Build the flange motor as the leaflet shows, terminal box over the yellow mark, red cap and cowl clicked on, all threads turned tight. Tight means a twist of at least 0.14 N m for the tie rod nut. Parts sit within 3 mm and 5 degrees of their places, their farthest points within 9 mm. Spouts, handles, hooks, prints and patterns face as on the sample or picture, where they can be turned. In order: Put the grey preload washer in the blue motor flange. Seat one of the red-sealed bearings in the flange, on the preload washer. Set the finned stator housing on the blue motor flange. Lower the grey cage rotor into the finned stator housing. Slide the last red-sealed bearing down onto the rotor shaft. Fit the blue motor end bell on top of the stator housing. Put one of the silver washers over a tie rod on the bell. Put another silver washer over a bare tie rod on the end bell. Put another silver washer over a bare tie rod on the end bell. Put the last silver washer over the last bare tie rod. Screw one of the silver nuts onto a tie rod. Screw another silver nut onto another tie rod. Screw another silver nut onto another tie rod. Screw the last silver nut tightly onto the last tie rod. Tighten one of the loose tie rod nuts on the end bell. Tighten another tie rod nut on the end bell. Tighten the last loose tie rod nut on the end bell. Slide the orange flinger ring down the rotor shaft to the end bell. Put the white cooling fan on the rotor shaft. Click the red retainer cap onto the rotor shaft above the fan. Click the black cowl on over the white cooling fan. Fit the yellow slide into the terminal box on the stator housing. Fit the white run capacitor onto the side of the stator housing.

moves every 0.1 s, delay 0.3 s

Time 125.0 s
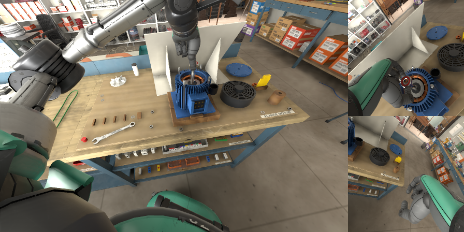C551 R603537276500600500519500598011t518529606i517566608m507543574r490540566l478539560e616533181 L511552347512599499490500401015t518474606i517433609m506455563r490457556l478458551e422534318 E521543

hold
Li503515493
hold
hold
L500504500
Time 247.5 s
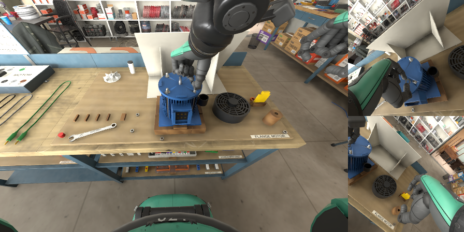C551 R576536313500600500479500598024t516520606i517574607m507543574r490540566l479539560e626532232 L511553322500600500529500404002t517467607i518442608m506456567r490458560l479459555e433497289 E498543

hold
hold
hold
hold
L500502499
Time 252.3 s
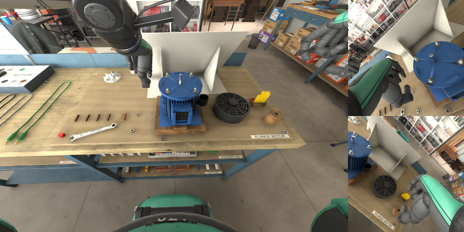C551 R576536313500600500479500598024t516520606i517574607m507543574r490540566l479539560e626532232 L477556327501600500501500400011t517472606i517435608m506456574r490460566l479461559e395508275 E498543

L475540507501508500500e484520484
L478536506500508500500e487515485
L484530505500506500500
L490525503500503500500
L495519502
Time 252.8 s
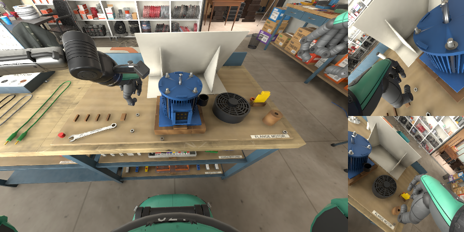C551 R576536313500600500479500598024t516520606i517574607m507543574r490540566l479539560e626532232 L461579332500600500482500402011t517472606i517435608m506456574r490460566l479461559e381523265 E498543

L498513501
L500506500
hold
hold
hold
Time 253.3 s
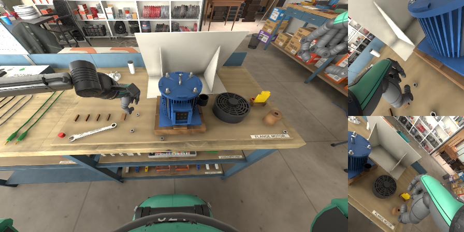C551 R576536313500600500479500598024t516520606i517574607m507543574r490540566l479539560e626532232 L457590333500600500478500402011t517472606i517435608m506456574r490460566l479461559e380527264 E498543

L500502500500497500500
L500506500500493500500
L499509500500488500500
L499511500501484500500
L499512500501483500500
L500512500500484500500e509501513
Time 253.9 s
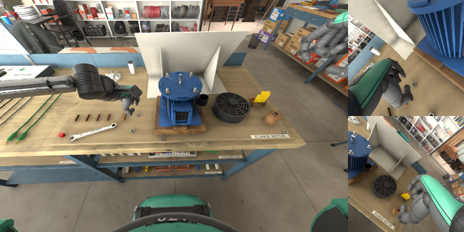C551 R576536313500600500479500598024t516520606i517574607m507543574r490540566l479539560e626532232 L457592333500600500483500402011t517472606i517435608m506456574r490460566l479461559e380527265 E498543

L500509500500486501500
L500508500500490501500
L500511499499495500500
L499513500
L499512500
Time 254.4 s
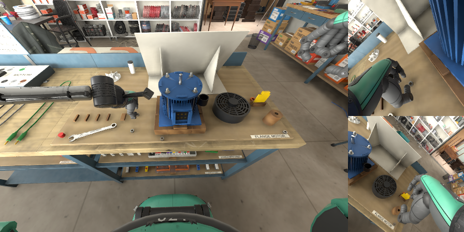C551 R576536313500600500479500598024t516520606i517574607m507543574r490540566l479539560e626532232 L457597333500600501510501401011t517472606i517435608m506456574r490460566l479461559e384529271 E498543

L500509500
L500505500
L501503499500500500500
hold
Li500499501
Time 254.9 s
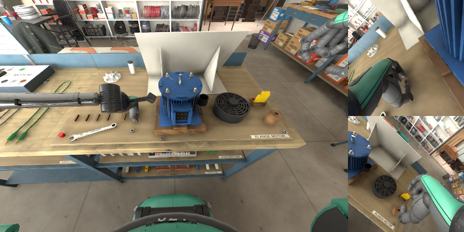C551 R576536313500600500479500598024t516520606i517574607m507543574r490540566l479539560e626532232 L456603333500600500515500401011t517472606i518435607m506456574r490460566l479461559e386531272 E498543

hold
L501501499
Lt501498500i500501501
Lt500496501i500504501
L501501499
Lt500497500i500504500
Lt500498500i500505500
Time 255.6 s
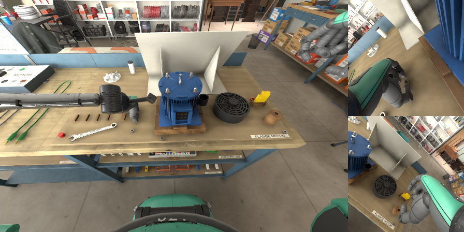C551 R576536313500600500479500598024t516520606i517574607m507543574r490540566l479539560e626532232 L456603333500600500515500401009t517470606i518435607m506456574r490460566l479461559e386531272 E498543

Lt500498500
Lt500498500i500505500
Lt500498500
Lt500501499i500501499
Lt501498498i501504498m500500498r500500498l500500499
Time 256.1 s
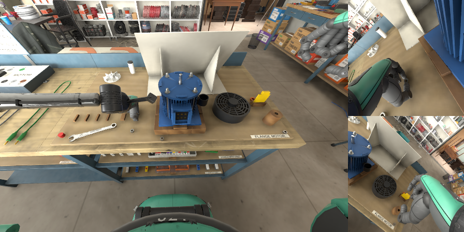C551 R576536313500600500479500598024t516520606i517574607m507543574r490540566l479539560e626532232 L457603333500600500515500401003t517466607i518440608m507456574r490460566l479461559e386531272 E498543

Lt501494496i501506496m500500497r500500497l500500497
Lm500500497r500500497l501500497
Lt501494497i501507497m500500497r500500497
Li501507498m500500497r500500497l501499498
Lm500500497r500500497l500500498
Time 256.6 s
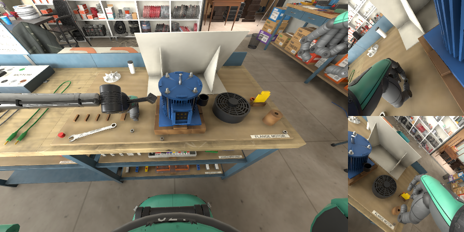C551 R576536313500600500479500598024t516520606i517574607m507543574r490540566l479539560e626532232 L457603333500600500515500401001t518465605i518441607m507456571r490460564l479461557e386531272 E498543

Lm500500497r500500497l500500498
Lt500494497m500500497r500500497l500500498
L500500499
L500496499i501508497m500500497r500499498l500499498
L500490499
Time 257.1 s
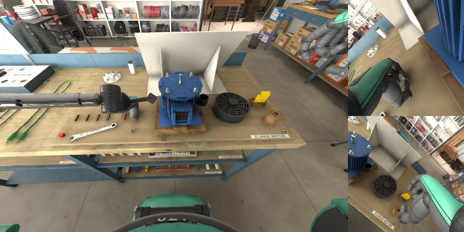C551 R576536313500600500479500598024t516520606i517574607m507543574r490540566l479539560e626532232 L457603333500600500515500401001t518465605i518441607m507456567r491460560l479461554e386531272 E498543

L502481499
L504474498500499500500t501493497m500499499r499499499l500499499e500487499
L511468496500497500500e506484505
L518464495500495501500e511483511
L524460493500493501500r500498499e518480516
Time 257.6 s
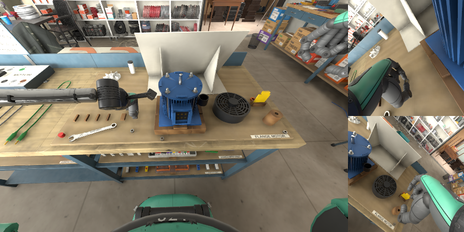C551 R576536313500600500479500598024t516520606i517574607m507543574r490540566l479539560e626532232 L457598333500600500515500401001t517466606i518442608m507456563r491459557l479460552e385530272 E498543

L527456492500492500500
L528455491500492500500
L528455491500492500500
L530456491499492500500e530474515
L532458491499492500500
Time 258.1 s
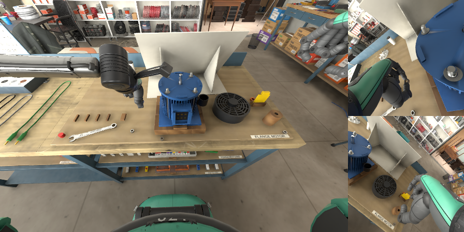C551 R576536313500600500479500598024t516520606i517574607m507543574r490540566l479539560e626532232 L468577329500600500526500404002t517466606i518442608m507455563r490457556l478459551e392520277 E498543

L534463491500492501500
L536470492500492500500e540478512
L541477492500493500500e547473508
L546483492500493500500e552469503
L547489493500493500500e553473500
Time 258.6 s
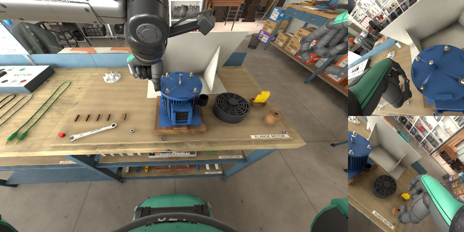C551 R576536313500600500479500598024t516520606i517574607m507543574r490540566l479539560e626532232 L485556325500600500540500408002t517466606i518442608m507455563r490457556l478459551e408508286 E498543

L542495494500494500500e547484500
L531500496500495500500
L520504497
L510507499500499499500
L504509499
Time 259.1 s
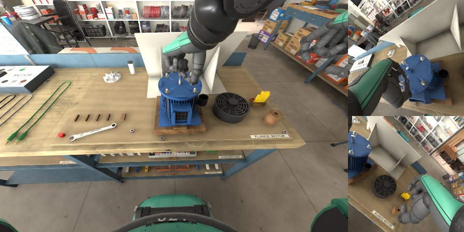C551 R576536313500600500479500598024t516520606i517574607m507543574r490540566l479539560e626532232 L507550321499600500551500414002t517466606i518442608m507455563r490457556l478459551e434495288 E498543

L501506500
hold
hold
hold
L501503502
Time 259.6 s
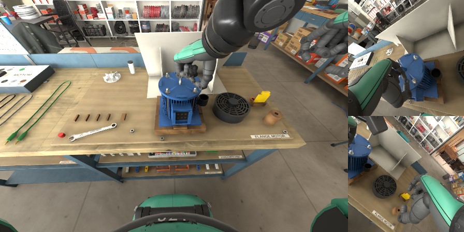C551 R576536313500600500479500598024t516520606i517574607m507543574r490540566l479539560e626532232 L512553320500600500553500415002t517466606i518442608m507455563r490457556l478459551e441496289 E498543

L503507504
L503509504
L502508503
hold
L500501500t501493497i502507495
hold
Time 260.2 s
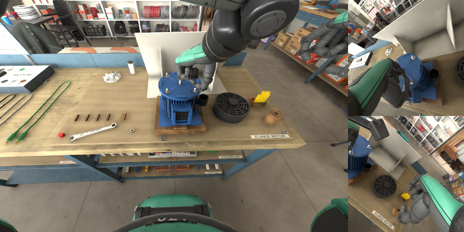C551 R576536313500600500479500598024t516520606i517574607m507543574r490540566l479539560e626532232 L513556322500600500553500415002t517466606i518442608m507455563r490457556l478459551e442498289 E498543

hold
L500502500
L500503500
L500504500
L500504500
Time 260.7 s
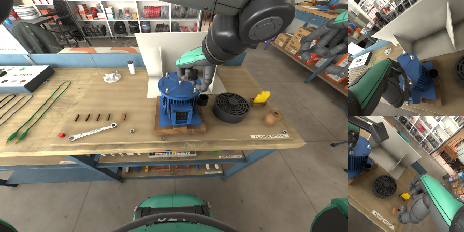C551 R576536313500600500479500598024t516520606i517574607m507543574r490540566l479539560e626532232 L513556322500600500553500415002t518466606i519442607m507455563r490457556l478459551e442498290 E498543

L500504500
L501504500
hold
hold
hold
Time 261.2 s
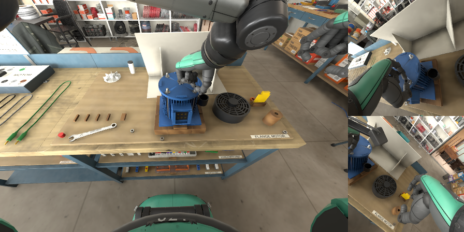C551 R576536313500600500479500598024t516520606i517574607m507543574r490540566l479539560e626532232 L513559322500600500553500415002t517466606i519442607m507455563r490457556l478459551e442499290 E498543

L500501500
L500502500
hold
hold
L501501500
L501502500
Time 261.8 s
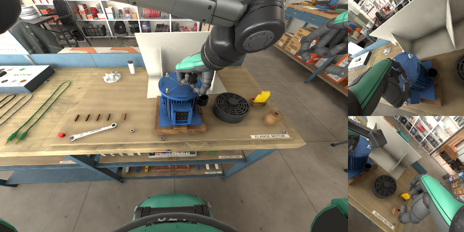C551 R576536313500600500479500598024t516520606i517574607m507543574r490540566l479539560e626532232 L513559322500600500553500415002t517465606i519442607m507455563r490457556l478459551e442500291 E498543

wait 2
L501502501500521500500t502491497i501510495e482499499
L501502502500543500500t502490496
L500501502500554500500e450507497
L500501502500555500500i502510494
L501501501500555500500
L501501501500555500500e460525497
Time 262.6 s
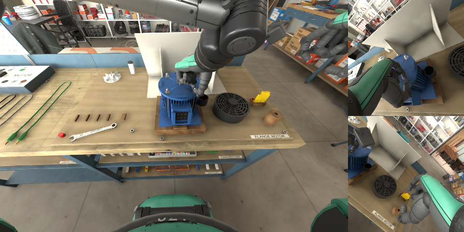C551 R576536314500600500479500598024t516520606i517574607m507543574r490540566l479539560e626532232 L513560323500600500526500404002t518466606i519442607m507455563r490457556l478459551e435500291 E498543

L502501500500554499500
L502501500500553499500
L503501500500552499500
L503501499500552499500
L503500499500553499500e513528512
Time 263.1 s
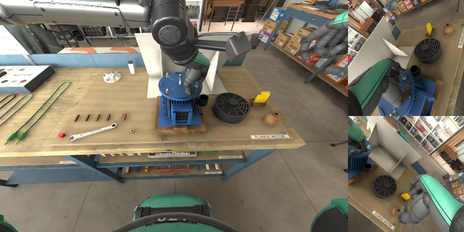C551 R576536314500600500479500598024t516520606i517574607m507543574r490540566l479539560e626532232 L513560324499600500435500424002t518465606i519442607m507455563r490457556l478459551e413510289 E498543

L503500499500554500500
L502500498500555500500
L502500498499555500500e543514514
L502500497499555500500
L501499497500553500500
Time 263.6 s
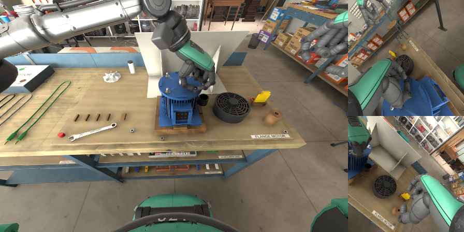C551 R576536313500600500479500598024t516520606i517574607m507543574r490540566l479539560e626532232 L514560324500600501400499509002t518466606i519442607m507455563r490457556l478459551e416525294 E498543

L501499498500537500500e538498504
L501499498500516500500
hold
hold
L500500499500502501500t501490495i501508495
